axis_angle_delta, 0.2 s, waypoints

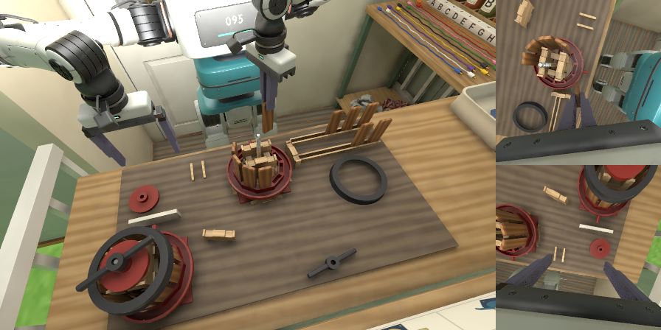R 399 -300 219, 0 0 -100, 0 -100 0, 128. L 331 40 228, 0 1 -100, -93 -36 0, 10. Base. Camera 788 -119 664, -53 10 -84, 26 96 -5

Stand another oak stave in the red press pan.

right position: 0.0 0.0 0.0; rotation: 0.96 -0.27 0.08 0.1
left position: 1.3 -5.4 1.2; rotation: -0.08 -0.06 0.99 7.1; gripper: 0.0
base: 0.0 0.0 0.0
